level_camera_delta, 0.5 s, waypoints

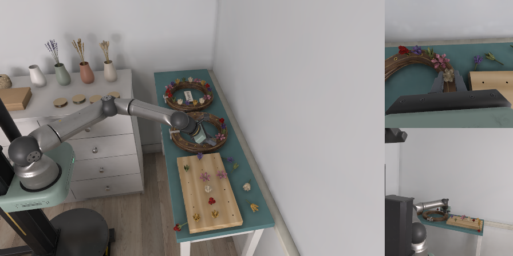R 116 872 882, 68 71 18, 25 0 -97, 25. Base. Camera 928, 2 67 74, 100 -2 0

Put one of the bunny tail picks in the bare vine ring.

R500500500500500500515 B500500500
